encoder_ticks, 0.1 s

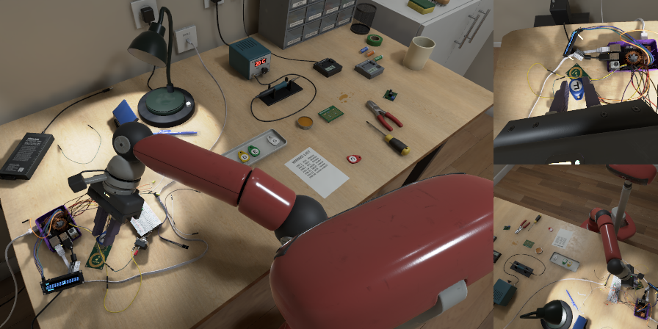R joints -75 36 1 50 35 84 105, 95 643 60, -52 30 -80, 50 87 0, 27. Torso joints 194. Camera -178 313 693, 63 7 -77, 15 -99 3
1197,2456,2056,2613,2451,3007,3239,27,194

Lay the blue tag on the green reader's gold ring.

1168,2476,2058,2590,2444,2992,3264,0,194
